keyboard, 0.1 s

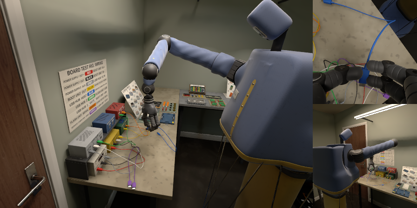R -13 540 891, 8 100 -3, 61 -7 -79, 6, tips 0 -15 159, 15 12 160, -15 14 161. Base. Camera 739, 2 38 92, 100 -5 0

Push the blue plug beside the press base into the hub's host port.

> a21 r1 s15 e5 x6
